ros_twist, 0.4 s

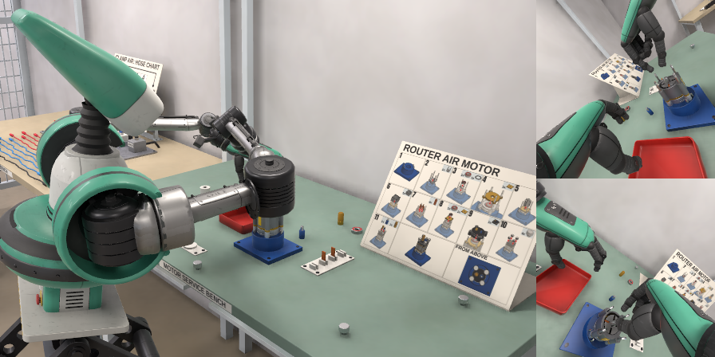R 488 175 172, 5 1 -100, 98 20 5, 4, tips 15 33 125, 16 61 126, 7 44 74, -10 40 66, -21 39 59. L 530 327 123, 24 -24 -94, -64 69 -34, 68, tips 15 -5 125, 24 -88 126, 6 -88 126, -10 -40 66, -21 -39 59. Base. Camera -81 -1155 722, 37 86 -34, 92 -39 1

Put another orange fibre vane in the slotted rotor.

right_twist: {linear: {x: 0.022, y: -0.025, z: 0.008}, angular: {x: -0.01, y: 0.00, z: 0.00}}
right_gripper: {position: 0.005}
right_thumb: {thumb_x: 0.000, thumb_y: -0.003, thumb_z: 0.000}
right_index: {index_x: -0.001, index_y: 0.003, index_z: 0.001}
right_middle: {middle_x: 0.000, middle_y: 0.000, middle_z: 0.000}
right_ring: {ring_x: 0.000, ring_y: 0.000, ring_z: 0.000}
right_little: {little_x: 0.000, little_y: 0.000, little_z: 0.000}
left_twist: {linear: {x: 0.000, y: 0.000, z: 0.000}, angular: {x: 0.00, y: 0.00, z: 0.00}}
left_gripper: {position: 0.068}
left_thumb: {thumb_x: 0.000, thumb_y: 0.000, thumb_z: 0.000}
left_index: {index_x: 0.000, index_y: 0.000, index_z: 0.000}
left_middle: {middle_x: 0.000, middle_y: 0.000, middle_z: 0.000}
left_ring: {ring_x: 0.000, ring_y: 0.000, ring_z: 0.000}
left_little: {little_x: 0.000, little_y: 0.000, little_z: 0.000}
cmd_vel: {linear: {x: 0.000, y: 0.000}, angular: {z: 0.000}}
